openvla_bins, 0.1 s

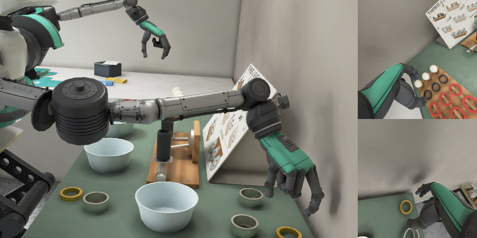R 220 161 772, -5 95 29, 72 24 -65, 71, tips 15 4 124, 24 90 126, 6 90 125, -10 40 66, -21 39 60. L -98 -255 1549, -6 95 30, -99 -8 6, 55, tips 15 -11 124, 23 -82 125, 7 -81 125, -10 -40 66, -21 -39 59. Base. Camera 457, 6 -95 -30

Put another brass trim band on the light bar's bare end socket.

128 132 128 128 128 128 190 128 128 128 128 128 128 128 128 128 128 128 128 128 128 128 128 128 128 128 128 128 148 128 128 128 128 128 128 128 128 128 128 128 128 128 128 128 128 128 128
